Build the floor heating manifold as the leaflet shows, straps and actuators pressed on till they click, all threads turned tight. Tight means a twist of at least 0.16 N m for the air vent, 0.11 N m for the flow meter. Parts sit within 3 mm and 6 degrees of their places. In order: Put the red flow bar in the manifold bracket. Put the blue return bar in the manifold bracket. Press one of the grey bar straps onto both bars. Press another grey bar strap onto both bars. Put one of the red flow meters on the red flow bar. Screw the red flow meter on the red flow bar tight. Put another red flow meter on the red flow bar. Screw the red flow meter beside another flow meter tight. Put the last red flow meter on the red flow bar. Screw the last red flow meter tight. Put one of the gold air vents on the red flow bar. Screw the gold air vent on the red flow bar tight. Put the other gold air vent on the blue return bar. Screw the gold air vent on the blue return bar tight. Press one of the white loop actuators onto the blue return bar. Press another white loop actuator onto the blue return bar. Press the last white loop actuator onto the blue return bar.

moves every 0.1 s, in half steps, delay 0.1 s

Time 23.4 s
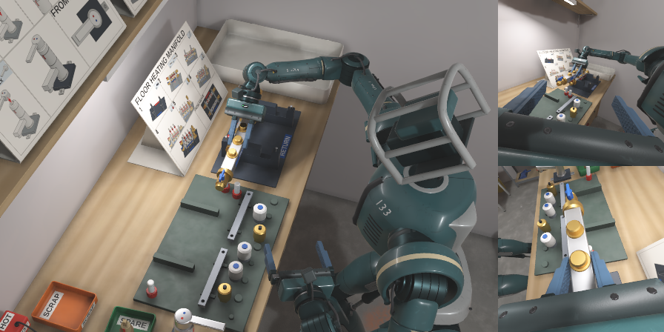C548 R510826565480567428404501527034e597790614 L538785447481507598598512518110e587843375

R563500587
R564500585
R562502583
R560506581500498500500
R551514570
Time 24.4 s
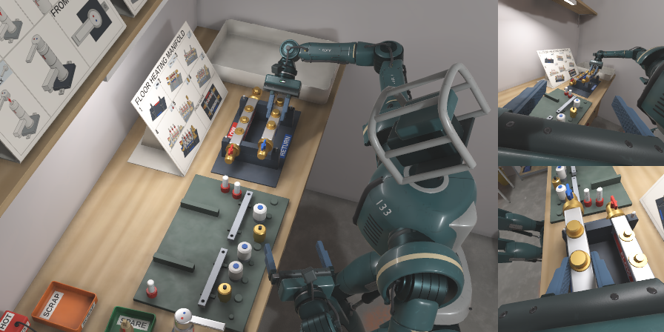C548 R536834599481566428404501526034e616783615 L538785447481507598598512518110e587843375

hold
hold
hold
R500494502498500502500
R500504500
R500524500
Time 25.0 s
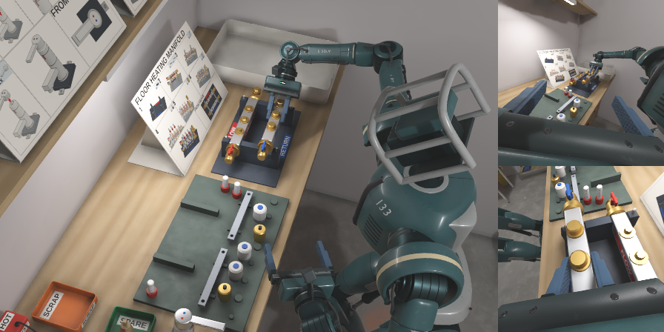C548 R535835599480566427404500526034e616783615 L538785447481507598598512518110e587843375

R500538498
R500540500
R502534500
R502526500
R500516500
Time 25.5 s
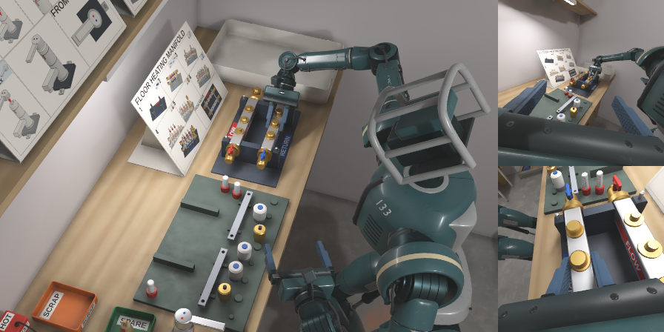C548 R536846599480566427404500526034e613785615 L538785447481507598598512518110e587843375

hold
hold
hold
R500496502
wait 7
R500500500500500500510
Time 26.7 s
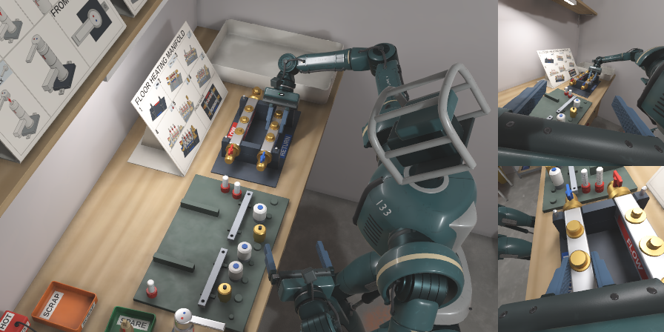C548 R535846599480566427404500526034e613785615 L538785447481507598598512518110e587843375

hold
hold
hold
R500496498
R500472496
R499448490
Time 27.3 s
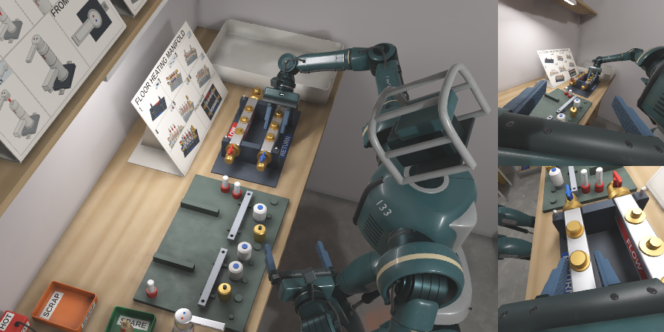C548 R535845599480566427404501526044e614784615 L538785447481507598598512518110e587843375

R490436465502500500500
R480436440502500500484
R474452419
R472472407500502498500
R468486398
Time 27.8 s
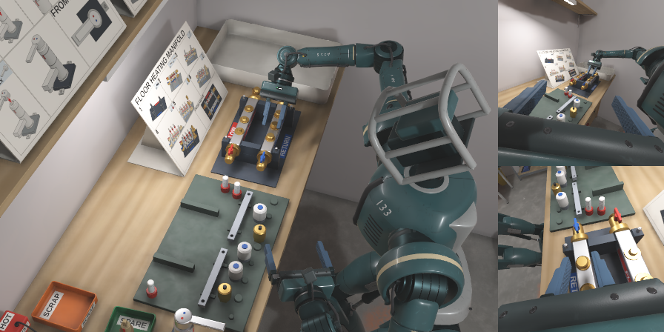C548 R531830584481567428404500527028e615783615 L538785447481507598598512518110e587843375

R467496396502500500500
R466504398
R466508398
R468510400500502500500
R468510400502502500500
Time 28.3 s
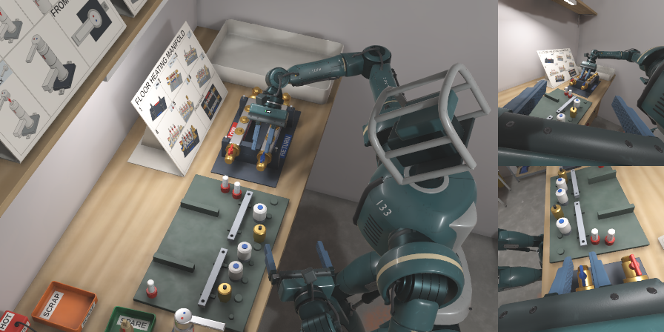C548 R521831556481568429404501527028e603790615 L538785447481507598598512518110e587843375

R468510398
R468510398e426528480
R468512398
R468510400502502498500
R468512398
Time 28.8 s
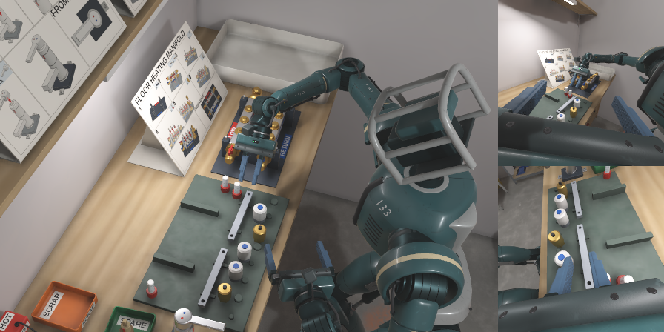C548 R512834528481569430404501528028e582798609 L538785447481507598598512518110e587843374

R466510398502500500500
R468510400
R468512400502502500500
R468512400e424510434
R468510398e429504430
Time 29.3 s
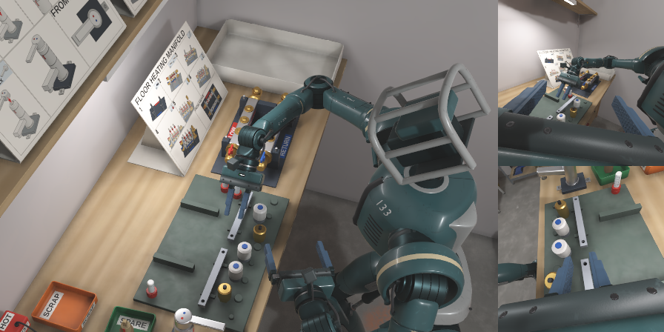C548 R503837499481571432404501529028e559804593 L538785447481507598598512518110e587843374

R468510400502500500500
R470510406
R473510415
R477512429500502500500
R483518452
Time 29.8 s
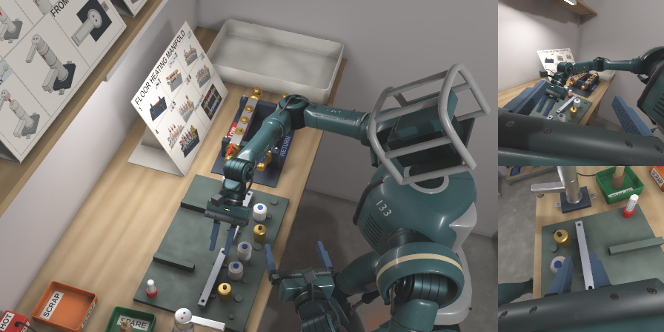C548 R495840474481572433404502529028e544806573 L538785447481507598598512518110e587843374

R489522471
R495516485
hold
hold
R500504502
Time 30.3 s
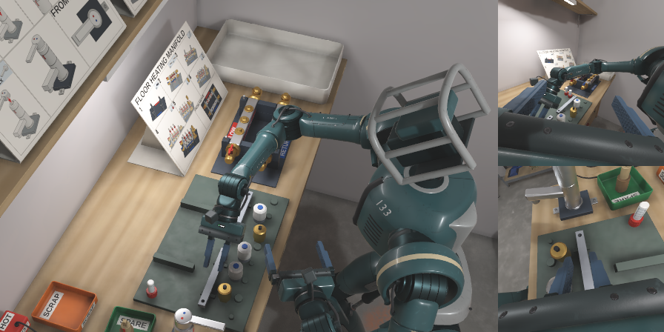C548 R493844468480572433404501529028e543807569 L538785447481507598598512518110e587843374

R500520502502500500500
R498536504502500498500
R498542502
R500540502
R500532500
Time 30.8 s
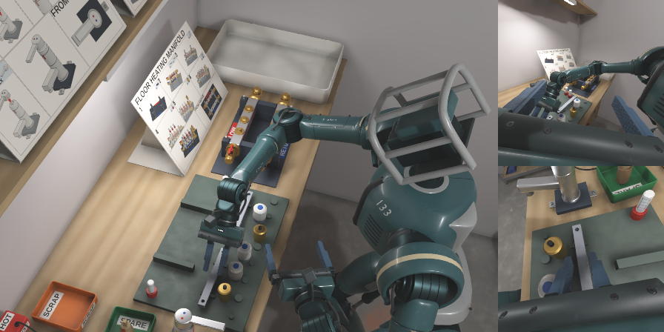C548 R493852468481572434404502529028e544811568 L538785447481507598598512518110e587843374

R500522500
R500512500
hold
R500500500
R500500500502500500472
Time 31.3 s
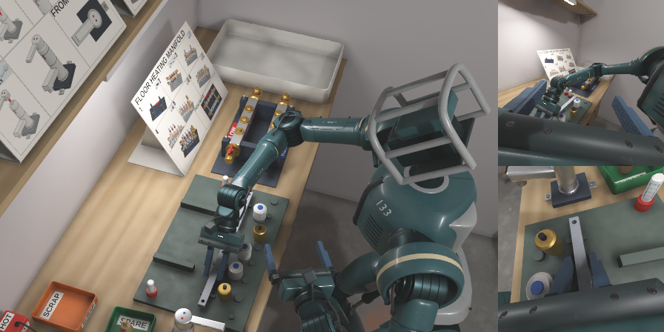C548 R493856468481572434404502530028e544812568 L538785447481507598598512518110e587843374

hold
hold
hold
hold
hold
R500472502500504500500
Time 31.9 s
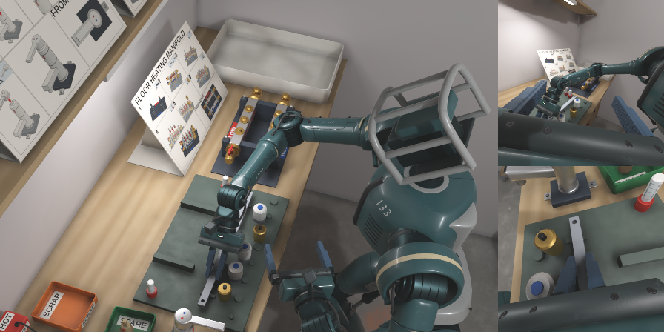C548 R493856468481573434404502530017e544812567 L538785447481507598598512518110e587843374

R501444508500510500500
R505428529500518500500
R509426553500524500500
R512434576500526500500
R519452590500526500500
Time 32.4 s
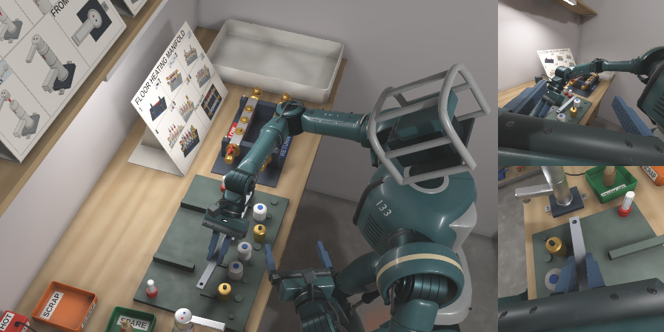C548 R494840477471573438410501544017e547804579 L538785447481507598598512518110e587843375

R520468599500528500500e554472582
R521480603500528500500
R521488605500526498500
R521494607500526498500
R523496607500528500500
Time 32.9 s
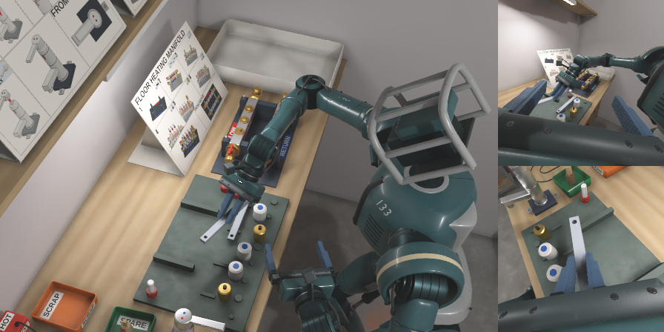C548 R500833505456573448425501566017e565798599 L538785447481507598598512518110e587843375

R523498607500528500500
R523498607500528500500
R523500607502528500500
R523500607502528500500
R523500607500528498500
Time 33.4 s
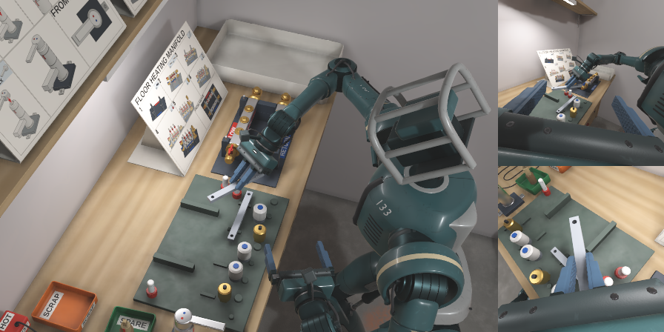C548 R507832535443573463445500584017e590793612 L538785447481507598598512518110e587843375

R521498607500528498500
R523498609500528500500
R523498609500528500500
R525500607500526500500
R523500607502528500500e575474498
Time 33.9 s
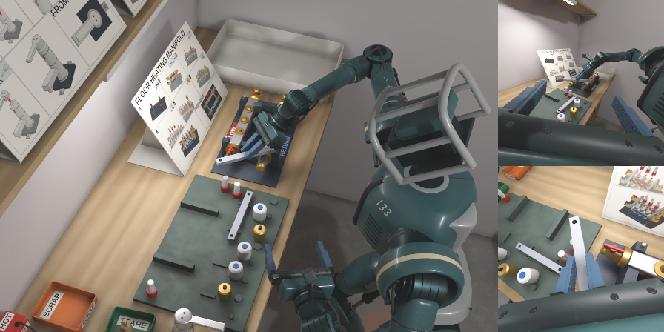C548 R513831565435573479469500595017e615783615 L538785447481507598598512518110e587843375

R525500607502528500500
R525498609500528500500
R525500609500528500500
R525498607500528500500
R525498607500528500500e539488488
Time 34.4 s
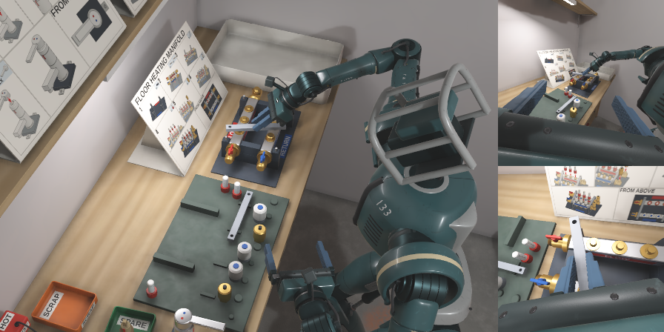C548 R520831595432573497495499600017e631777612 L538785447481507598598512518110e587843375

R525498607500528500500e533494489
R525498605502526500500
R524500593502524498500
R520504577500520500500
R514512558500516500500
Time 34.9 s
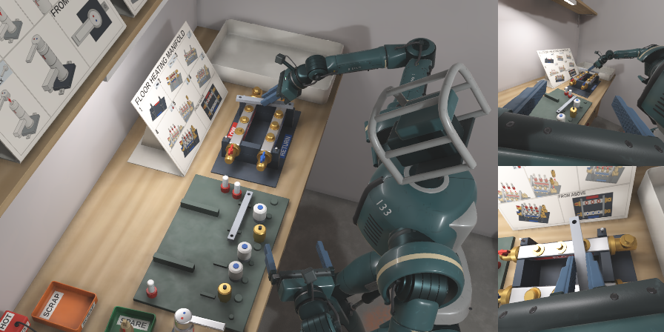C548 R527831622434574514520499598017e638775610 L538785447481507598598512518110e587843375

R508518537500512500500
R502512516
R502504504500502500500
hold
R500500500
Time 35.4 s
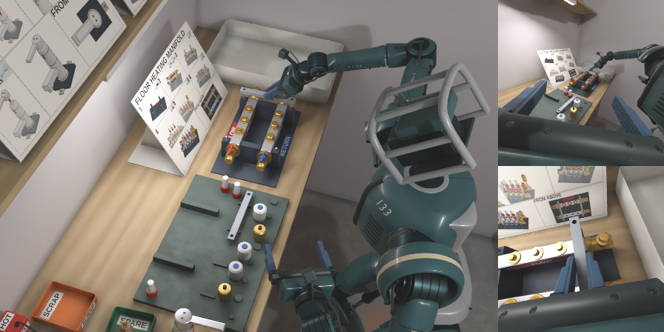C548 R529834629435573519527499596017e637775610 L538785447481507598598512518110e587843375

R500502500
R500512498
R500522498
R500524498
R502520500500502500500
R500516500
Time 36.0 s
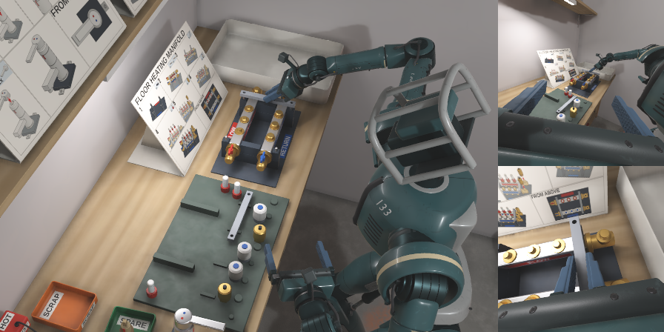C548 R529838629435573519527499596017e636775610 L538785447481507598598512518110e587843375

R500514500
R500514500500500498500
R500516500
R500526500498500496500
R500534500497500492500
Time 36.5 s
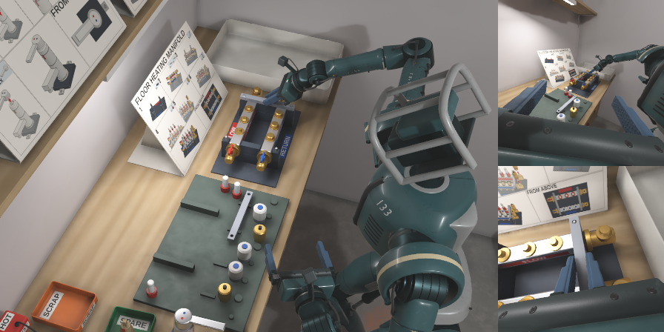C548 R529840629434573520527499596017e635775611 L538785447481507598598512518110e587843375

R500540500
R502544500497500490500
R502546500
R502544500
R500532500499500492500
R500518500498500496500
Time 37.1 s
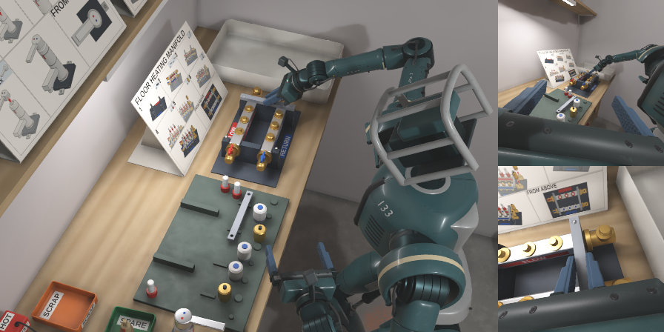C548 R529841629435573520528499596017e635775611 L539785447481507598598512518110e587843375

R500506500
R500498498500500498500
R500496498
hold
hold
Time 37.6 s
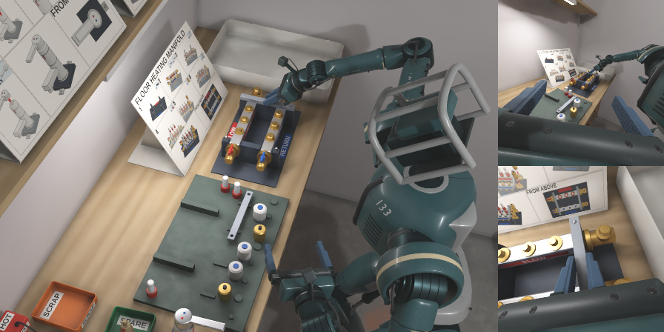C548 R529841629435573519528499596017e636775611 L538785447481507598598512518110e587843375

R500498500500500500500
hold
hold
hold
R500500500
hold
hold
hold
R500500500500500500510
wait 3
